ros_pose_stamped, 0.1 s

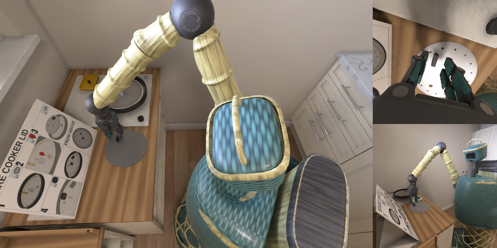R 634 -39 858, -1 -1 -100, -87 -49 1, 38. Base. Camera 117 228 1672, 24 -49 -84, -89 -46 1
pose: {position: {x: 0.6336, y: -0.0392, z: 0.8579}, orientation: {x: 0.862, y: -0.507, z: -0.002, w: 0.005}}
gripper: {position: 0.0384}
base: {forward: 0.0000, left: 0.0000, turn_left: 0.000}

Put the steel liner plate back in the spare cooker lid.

pose: {position: {x: 0.6334, y: -0.0395, z: 0.8525}, orientation: {x: 0.862, y: -0.507, z: -0.001, w: 0.002}}
base: {forward: -0.0001, left: 0.0000, turn_left: 0.000}
